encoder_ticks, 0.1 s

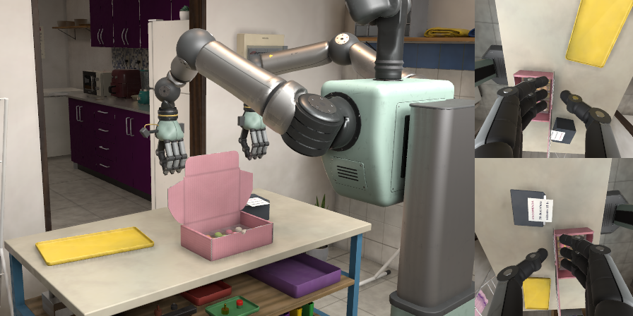R joints 120 5 -133 66 -65 43 -31, 653 -104 1116, 0 0 -100, -100 1 0, 19, tips 0 -19 145, 23 18 146, 0 18 146, -23 18 146. L joints 121 17 -135 68 -68 40 -44, 657 225 1113, -1 0 -100, 100 -1 -1, 20, tips 0 20 145, 23 -18 147, 0 -18 147, -23 -18 146. Torso joints 800. Base. Camera -703 1094 1484, 75 -63 -21, -64 -77 1
3416,2104,536,2795,1304,2542,1699,19,0,-19,145,23,18,146,0,18,146,-23,18,146,3421,2245,510,2824,1272,2502,1551,20,0,20,145,23,-18,147,0,-18,147,-23,-18,146,800,0,0,2048

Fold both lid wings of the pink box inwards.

3385,2107,555,2798,1307,2500,1707,20,0,-20,145,23,18,146,0,18,146,-23,18,146,3393,2244,528,2832,1279,2469,1565,20,0,20,145,23,-18,147,0,-18,147,-23,-18,146,800,0,0,2048
